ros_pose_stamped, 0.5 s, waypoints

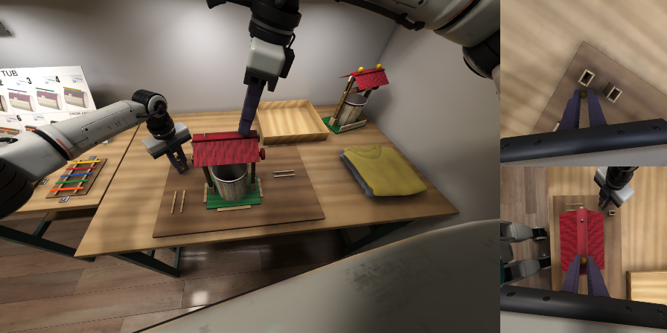R 444 -95 281, 8 23 -97, 94 -34 0, 15. L 588 112 28, 0 0 -100, 50 -87 0, 15. Base. Head -16 50. Camera 144 -21 510, 61 -18 -77, -28 -96 0
right_pose: {position: {x: 0.4440, y: -0.0953, z: 0.2813}, orientation: {x: -0.812, y: -0.571, z: -0.100, w: 0.070}}
right_gripper: {position: 0.0146}
left_pose: {position: {x: 0.5880, y: 0.1117, z: 0.0278}, orientation: {x: 0.966, y: 0.259, z: 0.000, w: 0.002}}
left_gripper: {position: 0.0152}
base: {forward: 0.0000, left: 0.0000, turn_left: 0.000}
head: {pan: -0.281, tilt: 0.879}

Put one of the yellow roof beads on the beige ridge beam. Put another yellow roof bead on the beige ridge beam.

right_pose: {position: {x: 0.4440, y: -0.0953, z: 0.2783}, orientation: {x: -0.810, y: -0.574, z: -0.098, w: 0.068}}
right_gripper: {position: 0.0256}
left_pose: {position: {x: 0.5880, y: 0.1110, z: 0.0279}, orientation: {x: 0.965, y: 0.262, z: -0.003, w: -0.003}}
left_gripper: {position: 0.0000}
base: {forward: -0.0004, left: 0.0001, turn_left: 0.000}
head: {pan: -0.278, tilt: 0.878}
